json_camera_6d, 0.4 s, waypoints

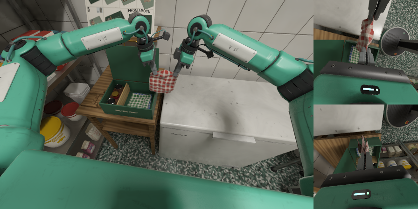R 92 -154 574, -29 57 77, -5 79 -61, 3. L -8 -163 581, 28 61 75, -8 79 -61, 3. Base. Head 9 52. Camera 651, 0 -62 -79
{"right": {"position": [0.092, -0.154, 0.574], "rotation": [0.955, 0.218, 0.199, -0.052, 0.789, -0.612], "gripper": 0.003}, "left": {"position": [-0.008, -0.163, 0.581], "rotation": [0.957, -0.113, -0.267, -0.078, 0.788, -0.611], "gripper": 0.003}, "base": [0.000, 0.000, 0.000], "head": [0.150, 0.901]}

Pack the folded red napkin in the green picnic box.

{"right": {"position": [-0.043, -0.168, 0.600], "rotation": [0.958, 0.195, 0.211, -0.047, 0.831, -0.555], "gripper": 0.005}, "left": {"position": [-0.143, -0.178, 0.608], "rotation": [0.952, -0.089, -0.294, -0.092, 0.829, -0.551], "gripper": 0.005}, "base": [0.000, 0.000, 0.000], "head": [0.150, 0.901]}
